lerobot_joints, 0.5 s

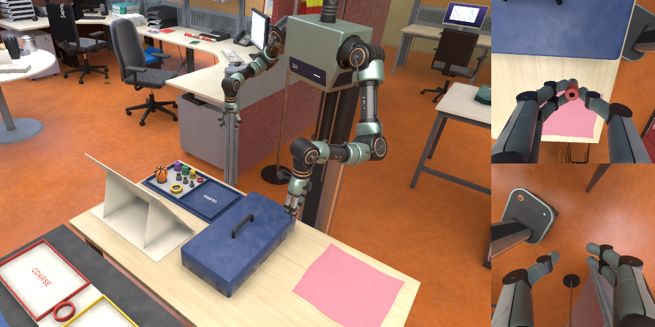R joints -31 46 122 39 -83 74, 274 -365 129, 0 0 -100, 62 -78 0, 40, tips 0 -29 146, 12 28 147, -12 28 147. L joints 10 30 99 31 -107 25, 459 390 199, 0 1 -100, -94 -35 -1, 11, tips 0 15 145, 12 -14 147, -12 -12 147. Torso joints 932. Base. Camera 1109 1032 966, -47 -69 -55, -84 54 4
{"right_j1.pos": -31.3, "right_j2.pos": 46.3, "right_j3.pos": 122.3, "right_j4.pos": 38.6, "right_j5.pos": -83.0, "right_j6.pos": 74.2, "right_grip.pos": 31, "right_thumb_x.pos": 0.0, "right_thumb_y.pos": -29.1, "right_thumb_z.pos": 145.5, "right_index_x.pos": 11.5, "right_index_y.pos": 27.6, "right_index_z.pos": 146.5, "right_middle_x.pos": -11.5, "right_middle_y.pos": 27.9, "right_middle_z.pos": 146.7, "left_j1.pos": 10.0, "left_j2.pos": 30.1, "left_j3.pos": 98.7, "left_j4.pos": 30.8, "left_j5.pos": -107.2, "left_j6.pos": 24.7, "left_grip.pos": 8, "left_thumb_x.pos": 0.0, "left_thumb_y.pos": 15.0, "left_thumb_z.pos": 145.3, "left_index_x.pos": 11.5, "left_index_y.pos": -13.6, "left_index_z.pos": 146.8, "left_middle_x.pos": -11.5, "left_middle_y.pos": -11.6, "left_middle_z.pos": 146.8, "t1.pos": 931.9, "forward.pos": 0.0, "left.pos": 0.0, "turn_left.pos": 0.0}

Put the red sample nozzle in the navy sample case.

{"right_j1.pos": -31.3, "right_j2.pos": 46.3, "right_j3.pos": 122.3, "right_j4.pos": 38.6, "right_j5.pos": -83.0, "right_j6.pos": 74.2, "right_grip.pos": 32, "right_thumb_x.pos": 0.0, "right_thumb_y.pos": -29.2, "right_thumb_z.pos": 145.5, "right_index_x.pos": 11.5, "right_index_y.pos": 27.6, "right_index_z.pos": 146.4, "right_middle_x.pos": -11.5, "right_middle_y.pos": 28.0, "right_middle_z.pos": 146.6, "left_j1.pos": 10.0, "left_j2.pos": 30.7, "left_j3.pos": 99.8, "left_j4.pos": 31.8, "left_j5.pos": -108.3, "left_j6.pos": 25.2, "left_grip.pos": 0, "left_thumb_x.pos": 0.0, "left_thumb_y.pos": 2.3, "left_thumb_z.pos": 140.3, "left_index_x.pos": 11.5, "left_index_y.pos": -2.8, "left_index_z.pos": 142.8, "left_middle_x.pos": -11.5, "left_middle_y.pos": -1.7, "left_middle_z.pos": 142.7, "t1.pos": 931.9, "forward.pos": 0.0, "left.pos": -0.3, "turn_left.pos": 0.0}
